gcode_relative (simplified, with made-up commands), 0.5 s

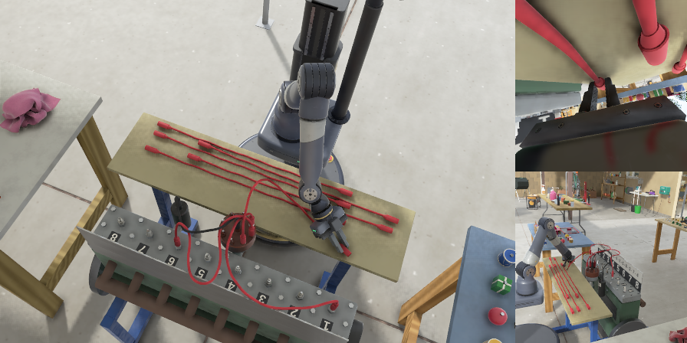R 481 319 17, 34 69 -64, -90 44 0, 17. Base. Camera 1100 217 1419, -47 -15 -87, -37 93 4

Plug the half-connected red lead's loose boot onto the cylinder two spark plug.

G91 G1 X3.4 Y-1.1 Z27.9 A-1.4 B0.9 C2.5 S0.4
